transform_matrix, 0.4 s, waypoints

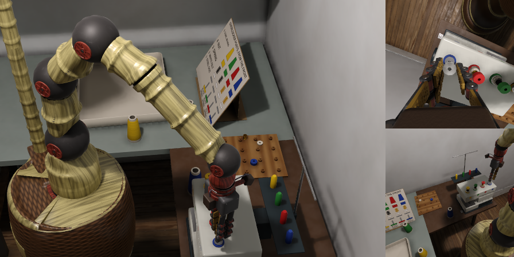R 316 -406 279, 0 1 -100, -7 100 1, 27. Base. Camera -168 -1185 1521, 33 65 -69, 89 -46 0
matrix: -0.997 -0.071 -0.002 0.316 -0.071 0.997 0.010 -0.406 0.002 0.010 -1.000 0.279; gripper: 0.027
base: 0.000 0.000 0.000

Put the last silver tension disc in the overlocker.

matrix: -0.997 -0.071 -0.003 0.316 -0.071 0.997 0.010 -0.406 0.002 0.010 -1.000 0.261; gripper: 0.025
